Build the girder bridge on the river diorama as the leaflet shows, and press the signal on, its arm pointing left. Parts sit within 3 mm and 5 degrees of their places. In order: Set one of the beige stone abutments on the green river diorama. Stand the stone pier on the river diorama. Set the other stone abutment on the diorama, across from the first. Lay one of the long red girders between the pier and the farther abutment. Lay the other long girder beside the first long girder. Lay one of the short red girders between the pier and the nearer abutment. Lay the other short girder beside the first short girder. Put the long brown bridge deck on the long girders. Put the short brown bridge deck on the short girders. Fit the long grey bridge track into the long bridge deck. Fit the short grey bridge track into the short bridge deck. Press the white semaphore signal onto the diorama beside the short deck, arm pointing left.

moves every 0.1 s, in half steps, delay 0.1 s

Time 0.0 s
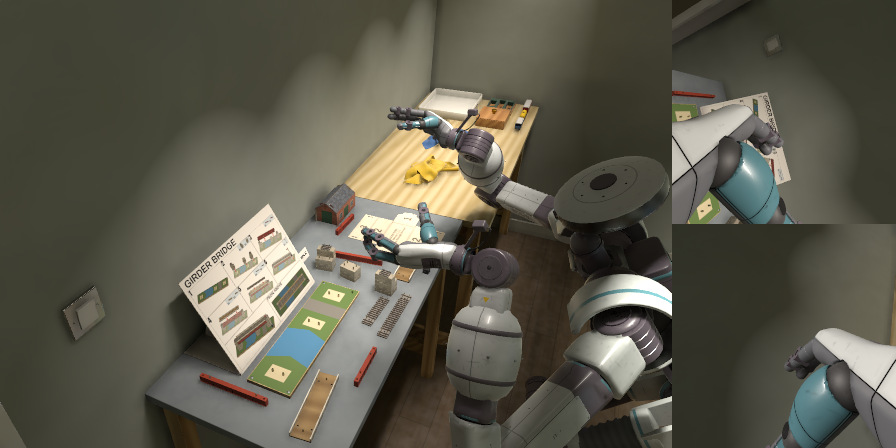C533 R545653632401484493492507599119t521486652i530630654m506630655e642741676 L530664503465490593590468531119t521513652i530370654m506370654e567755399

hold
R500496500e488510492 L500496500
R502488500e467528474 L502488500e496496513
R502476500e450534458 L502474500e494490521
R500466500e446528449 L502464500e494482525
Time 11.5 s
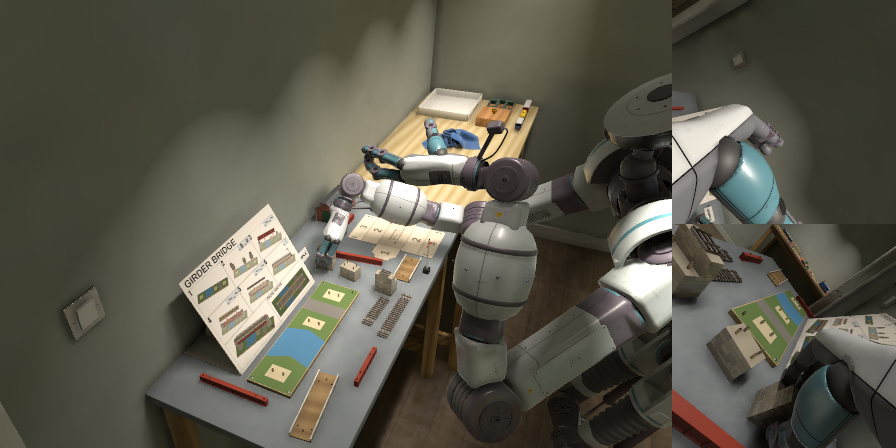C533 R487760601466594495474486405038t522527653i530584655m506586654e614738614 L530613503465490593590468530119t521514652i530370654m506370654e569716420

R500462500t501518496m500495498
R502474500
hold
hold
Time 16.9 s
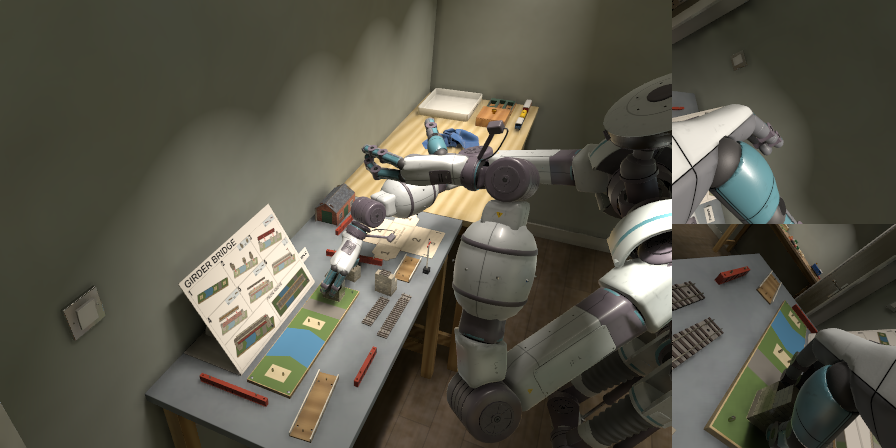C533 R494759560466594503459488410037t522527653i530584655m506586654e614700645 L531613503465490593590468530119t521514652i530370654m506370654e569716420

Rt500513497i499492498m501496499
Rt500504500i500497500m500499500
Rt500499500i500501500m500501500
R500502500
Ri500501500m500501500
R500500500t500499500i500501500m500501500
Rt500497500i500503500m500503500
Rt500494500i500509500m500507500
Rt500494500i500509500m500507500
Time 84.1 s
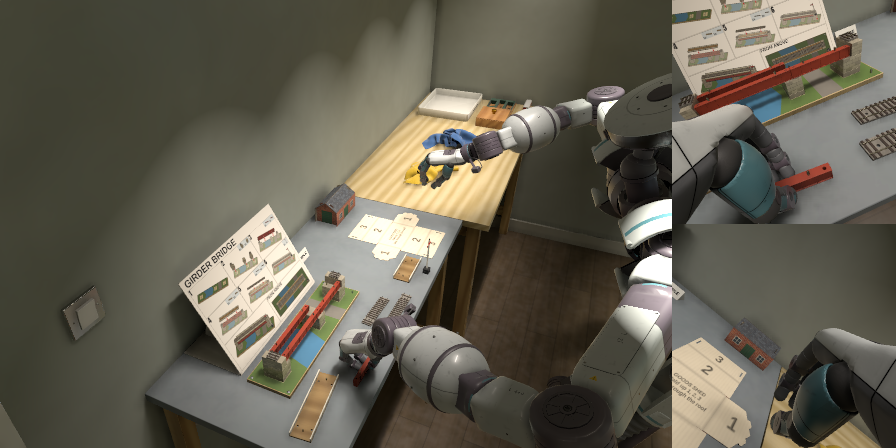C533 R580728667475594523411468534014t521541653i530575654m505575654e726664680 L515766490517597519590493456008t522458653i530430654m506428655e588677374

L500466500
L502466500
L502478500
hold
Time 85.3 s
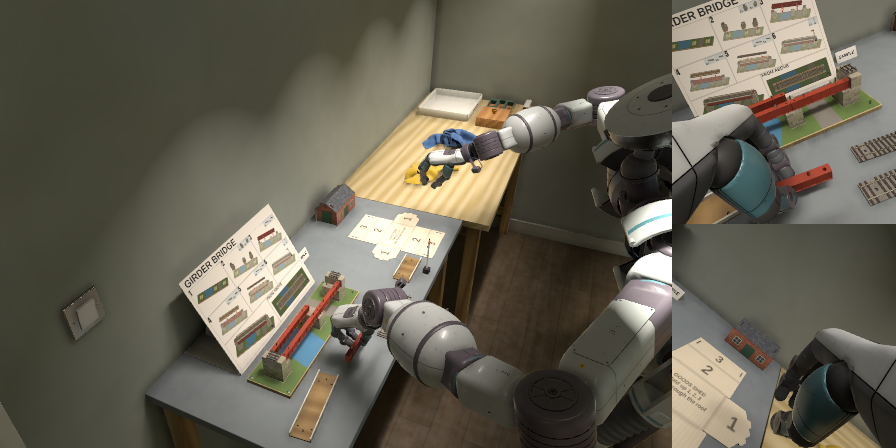C533 R580728667475594523412468534014t521541653i530575654m505575654e726664680 L508752501517597519590493457008t521458653i529431654m506429654e582674380

L444462596501498504500
L442462596503496504500e440492582
L443468598503496504500t500492498m500502500e442490586
L441472598503496504500e445494591
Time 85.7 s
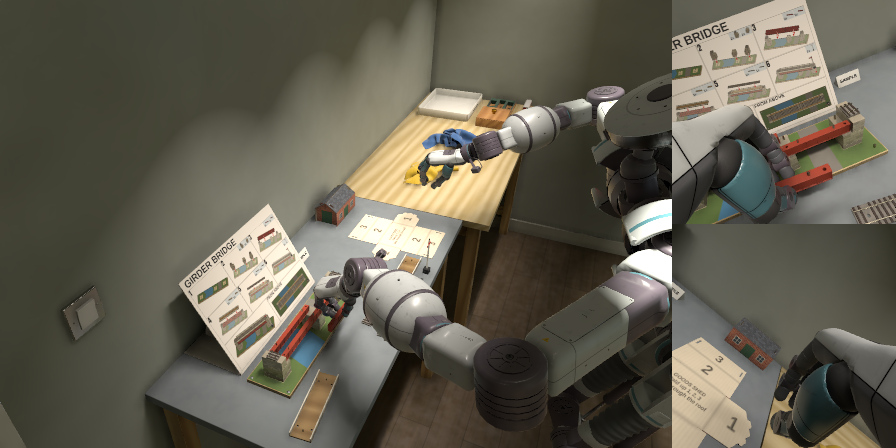C533 R580728667475594523411468534014t521541653i530575654m505575654e726664680 L496744521515597520591495459008t521458653i529431654m506429654e569672396

L442480596e452500592
L445486589501498504500e458502591
L455502575501498504500e467506577
L466512557
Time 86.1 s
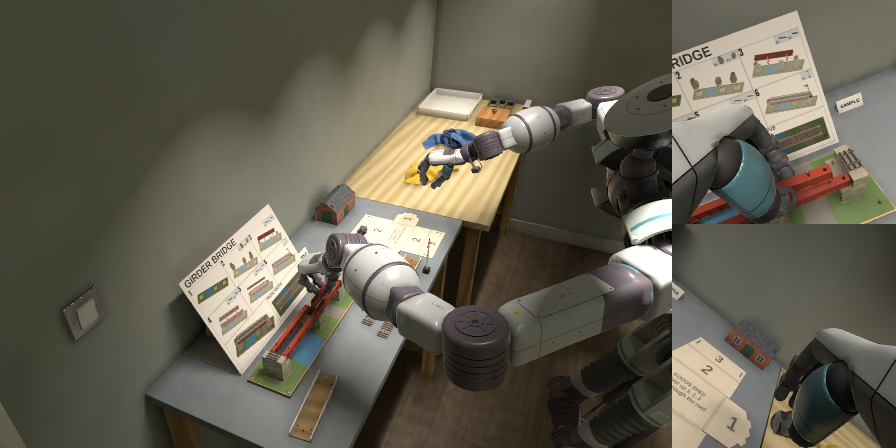C533 R580728667475594523411468534014t521541653i530575654m505575654e726664680 L485741540514597521591496460008t521458653i529431654m505429655e559672415

L478522535
L487524517
L495518505
L500508500
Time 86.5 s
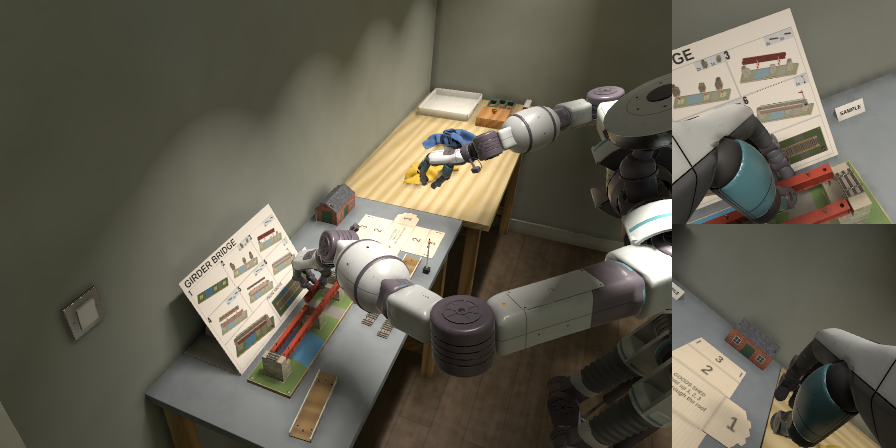C533 R580728667475594523411468534014t521541653i530575654m505575654e726664680 L481745547513597521592497460008t521458653i529431654m505429655e555674425

hold
hold
hold
L500502502500498500500
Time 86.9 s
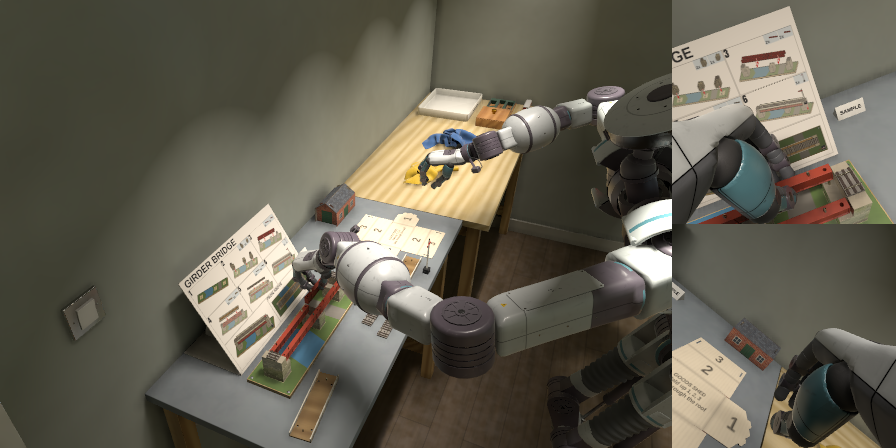C533 R580728667475594523412468534014t521541653i530575654m505575654e726664680 L481745547512597522592497460008t521458653i529431654m505429655e555675425

L501502504
L503506504500498500500
L500510502
L500514502
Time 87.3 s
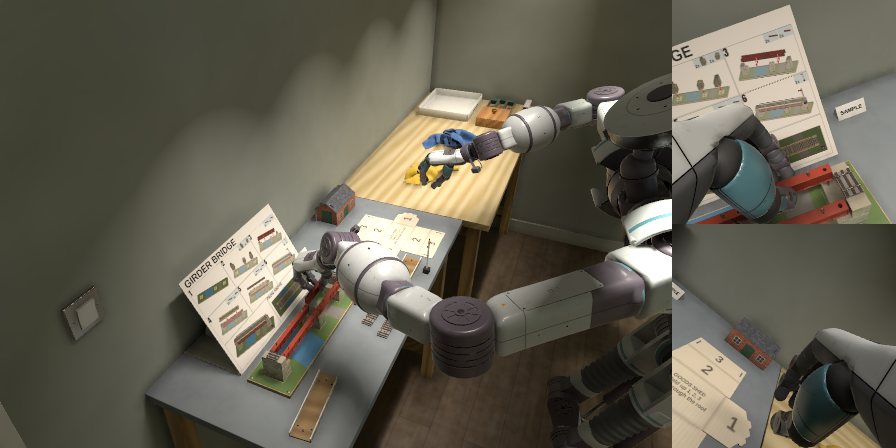C533 R580728667475594523411468534014t521541653i530575654m505575654e726664680 L481746547512597522592497461008t521458653i529431654m505429655e555675425

L500514500
L500510500
hold
hold
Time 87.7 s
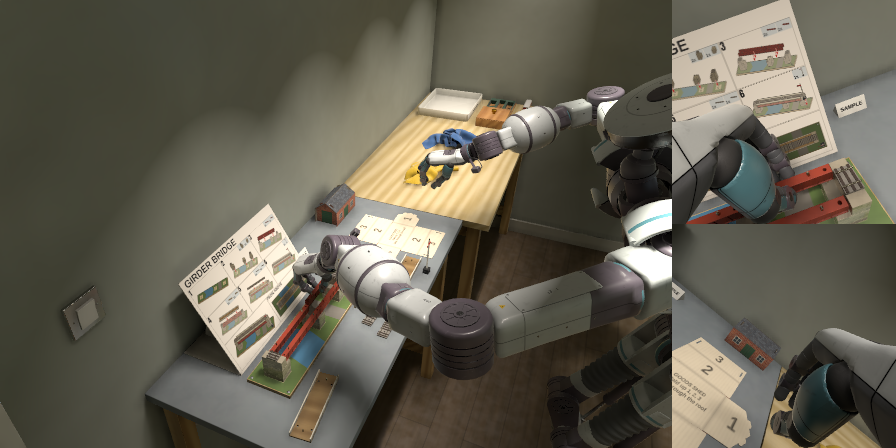C533 R580728667475594523411468534014t521541653i530575654m505575654e726664680 L481749547512597522592497461008t521458653i529431654m505429655e555676425

hold
L502504502
L502508502t501492498m501503498
L500510500
L498510498
L500514500
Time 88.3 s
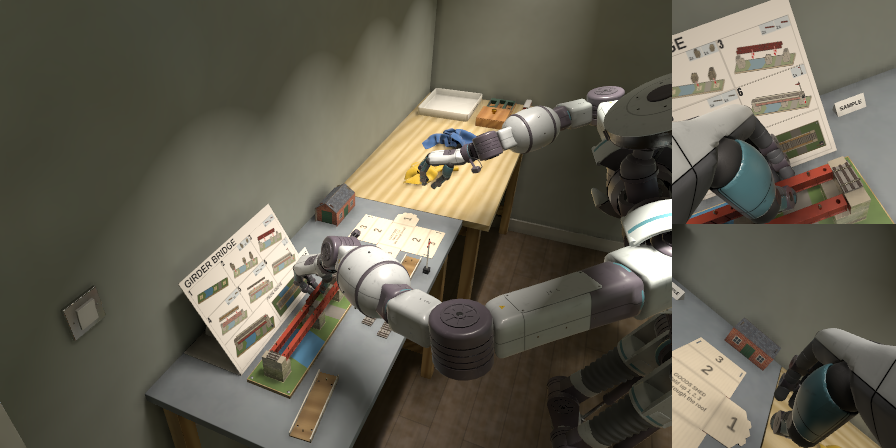C533 R580728667475594523411468534014t521541653i530575654m505575654e726664680 L481750548512597522592497461008t521458653i529431654m506429654e555677426

L500514500
L500510500e498498502
hold
hold
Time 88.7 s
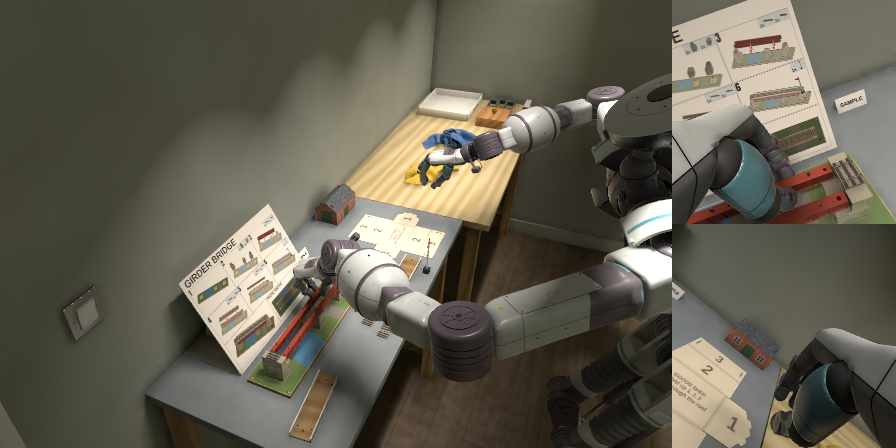C533 R580728667475594523411468534014t521541653i530575654m505575654e726664680 L481752548512597522592497461008t521458653i529431654m506429654e555678426

hold
Lt500496499i500503499m500501500
Lt501500500i500501500m500501500
L498500500t500501500i500499500m500499500
Li500499500
Lt500501500i500499500m500498500
L500498500i500499500
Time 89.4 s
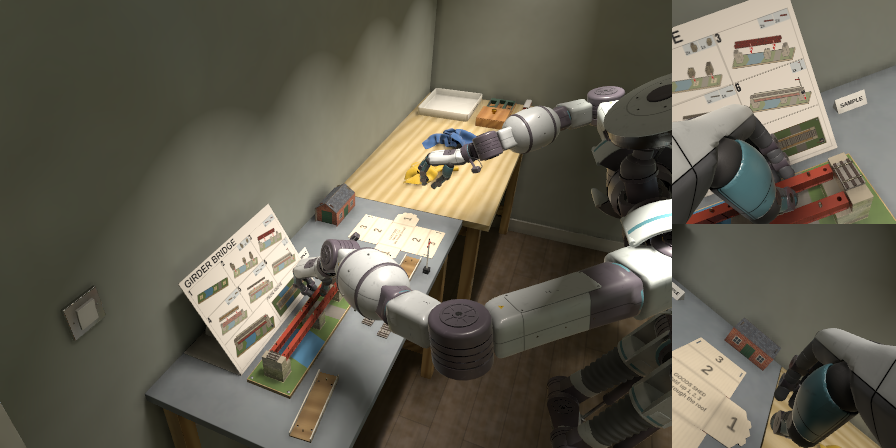C533 R580728667475594523411468534014t521541653i530575654m505575654e726664680 L481752548512597522592497461011t521460653i529429655m506428654e555678426

L500488500i500499500
L502476500
L502466500
L502466500i500498500m500499500
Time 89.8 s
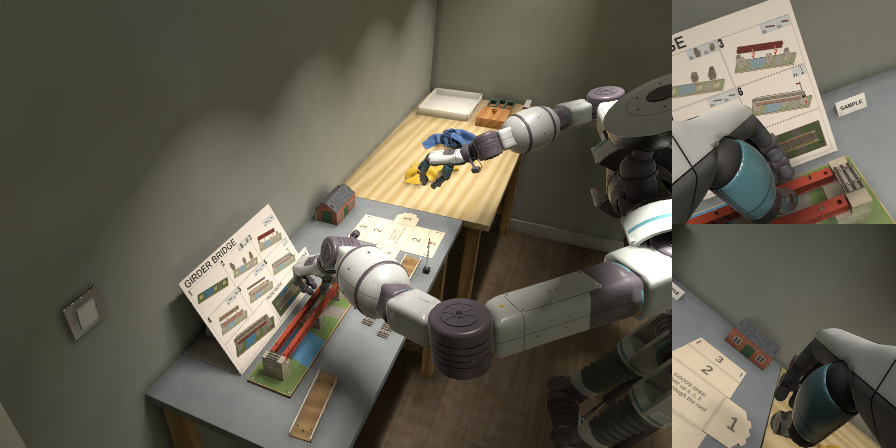C533 R580728667475594523411468534014t521541653i530575654m505575654e726664680 L481749548512597522592497461012t521461653i530429655m506427654e555677426

L500476500i500496500m500498500
L500490500t500499500
hold
hold
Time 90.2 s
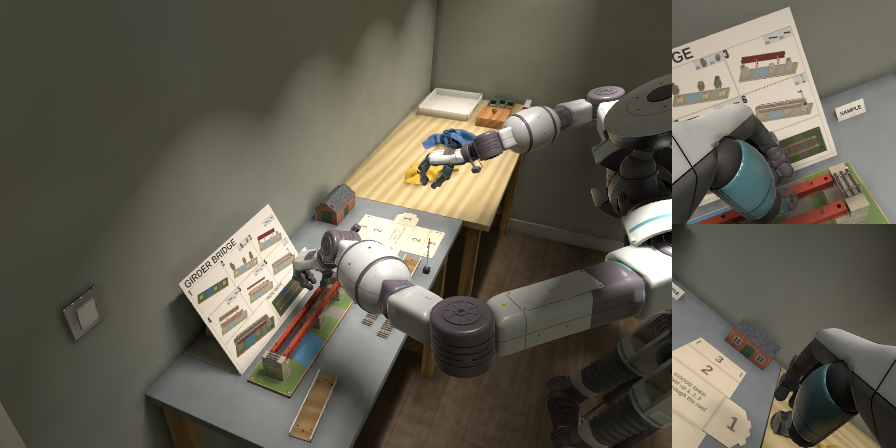C533 R580728667475594523411468534014t521541653i530575654m505575654e726664680 L482745547512597522592497461015t521460653i530425655m506425654e555675425

hold
L500496490t500504500i500496500m500496500
L502492475t500507500i500493500m500493500
L502490453498500502500t500510500i500490500m500490500e513488461
L503494438497498507500t500511500i500489500m500489500e519486448
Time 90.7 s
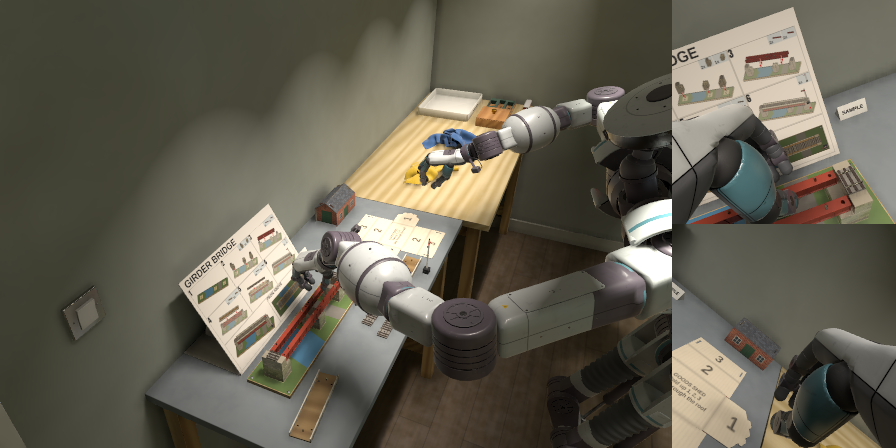C533 R580728667475594522411468534014t521541653i530575654m505575654e726664680 L482744544512597522592498461024t521464653i530420655m506420654e556675423

L504496430495496519500t500511500i500489500m500489500e525492438
L508500430493496528500t500512500i500489500m500489500e531502433
L509500435492496534500t500512500i500489500m500489500e533504433
L510504441490496536500t500510500i500490500m500490500
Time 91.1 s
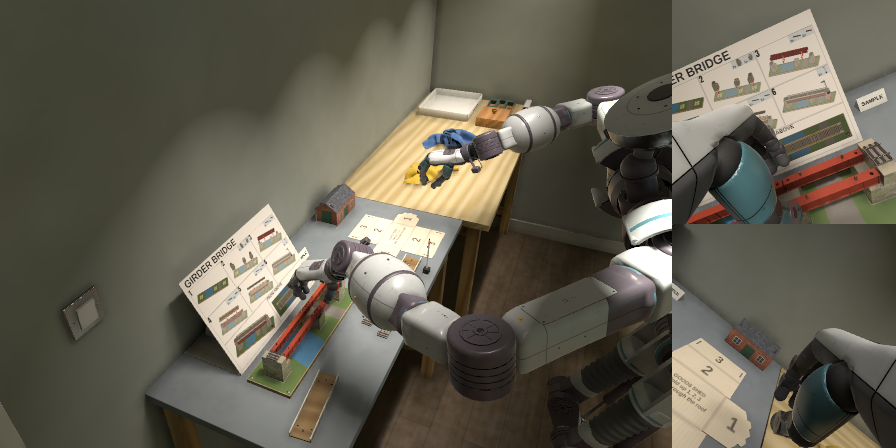C533 R580728667475594522412468534014t521541653i530575654m505575654e726663680 L482743530497598518593510464051t521478653i530406655m506406655e560673411

L510504445490496536500
L508502442492496536500
L507504428494494532500
L506508411493494528500e547518435
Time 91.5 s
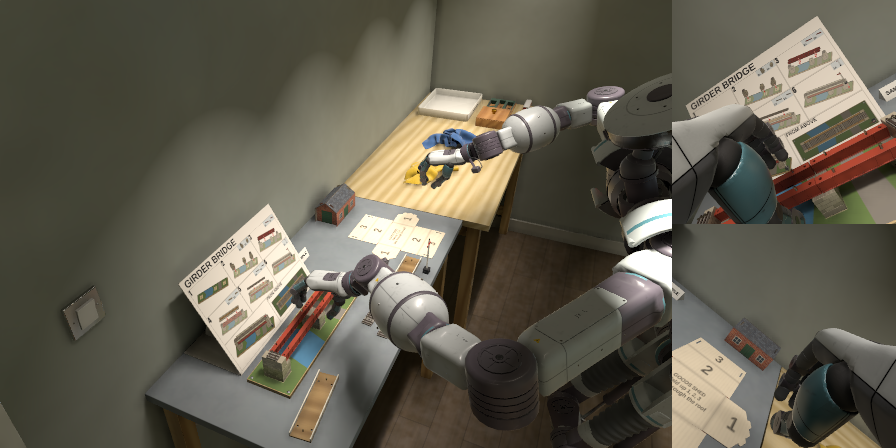C533 R580728667475594522412468534014t521541653i530575654m505575654e726664680 L482744518471595512588531465067t521485653i530398655m506398654e567677399

L504508400493496518500e551502432
L503510392493496505500e551490434
L500512390495496495500e550482438
L499514394496496487500e547478445
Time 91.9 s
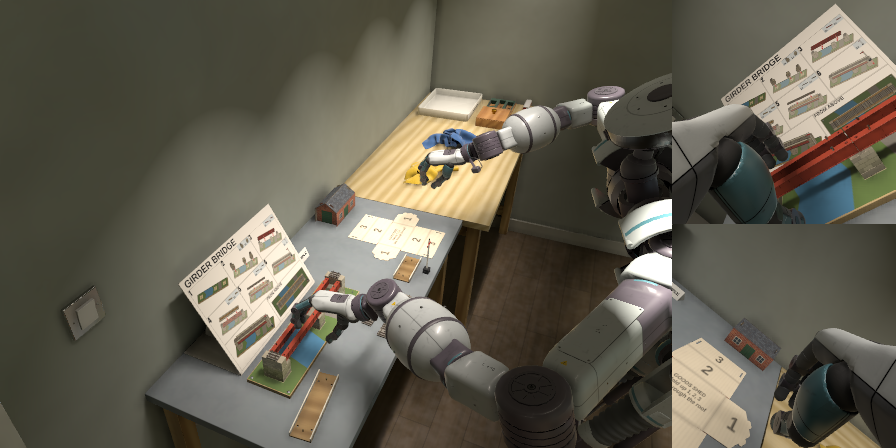C533 R580728667475594522412468534014t521541653i530575654m505575654e726664680 L483745497462592507586538466067t521486653i530398655m506398654e577678386

L495512403493496475500e532466462
L493512416494498467500e518460476
L493514426495498462500e508462488
L493518428495498462500e505470493
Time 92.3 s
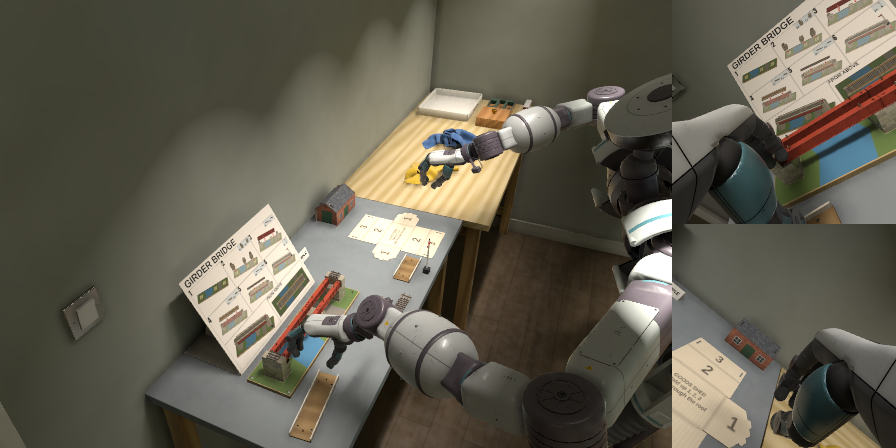C533 R580728667475594523412468534014t521541653i530575654m505575654e726664680 L483748478478598503592521467067t521486653i530398655m506398654e584672377

L493524428496498468500e503478495
L495534430495500474500
L499536447497500484500
L501530469
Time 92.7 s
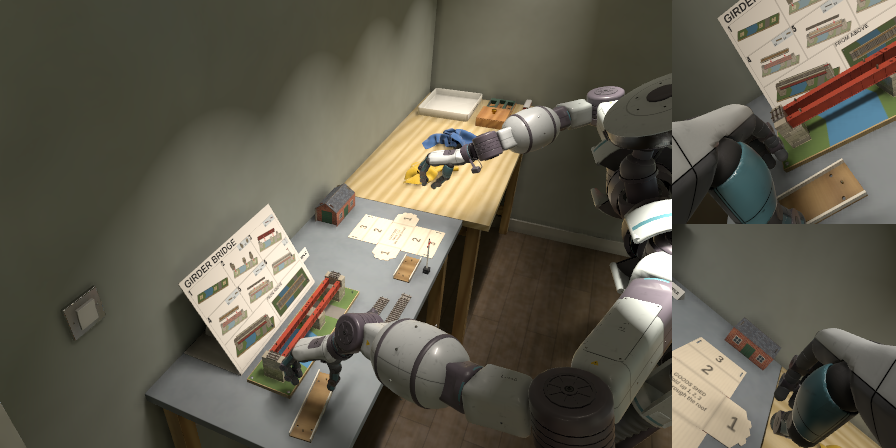C533 R580728667475594523411468534014t521541653i530575654m505575654e726664680 L483753466498600500594502467067t521486653i530398655m506398654e585668376

L502522489
hold
hold
hold
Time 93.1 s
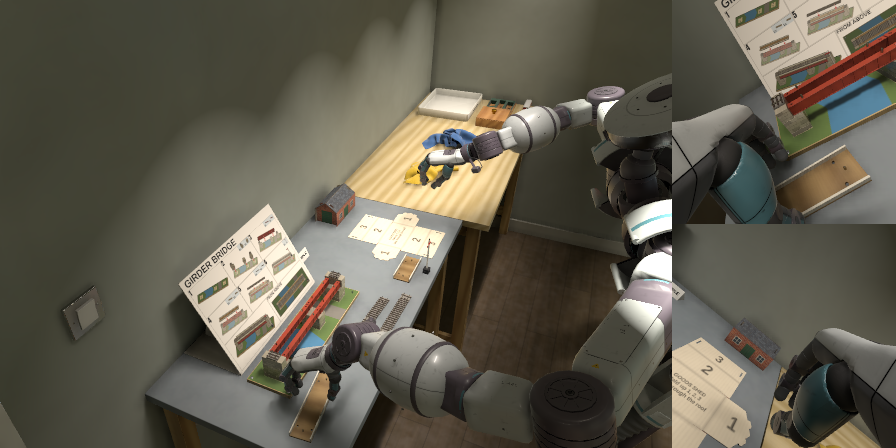C533 R580728667475594523411468534014t521541653i530575654m505575654e726664680 L483757462500600500594499467067t521486653i530398655m506398654e586669375

hold
L500514500
L500528500
L500540500
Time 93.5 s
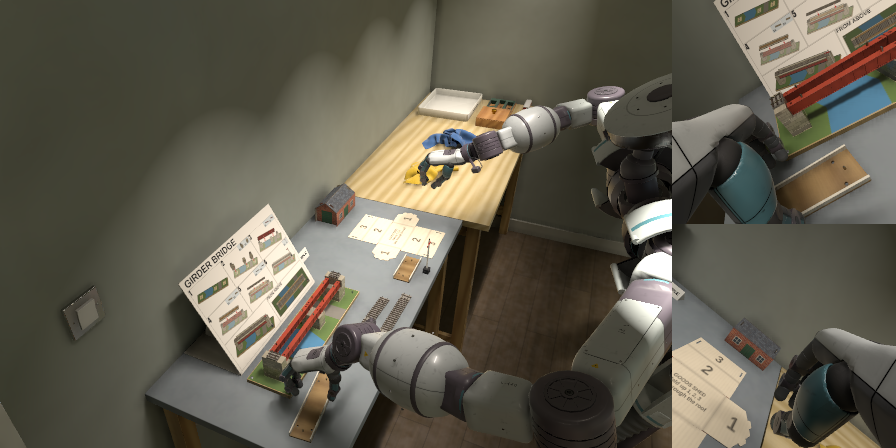C533 R580728667475594523412468534014t521541653i530575654m505575654e726664680 L483759462500600499594499467067t521486653i530398655m506398654e586669375

L500542498
L500534498
L500526500
hold
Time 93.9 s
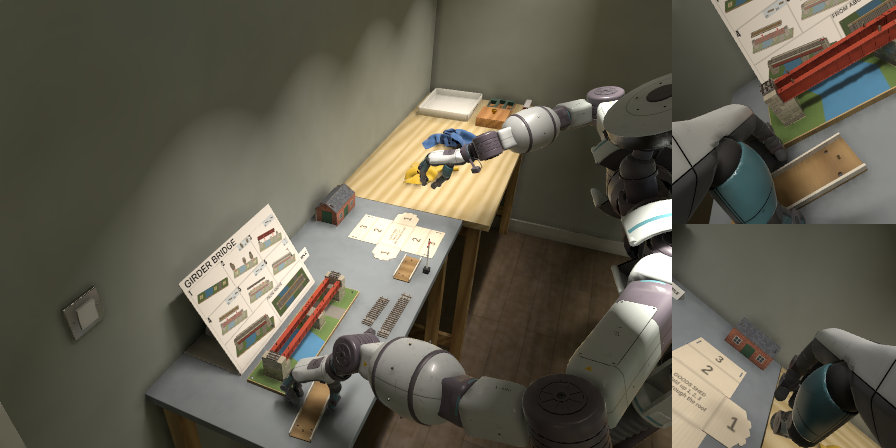C533 R580728667475594523411468534014t521541653i530575654m505575654e726664680 L483766461501600499594499467067t521486653i530398655m506398654e585673376

L500504500
L500500500
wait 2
Lt500494500i500503500m500503500
Lt500493500i500505500m500505500
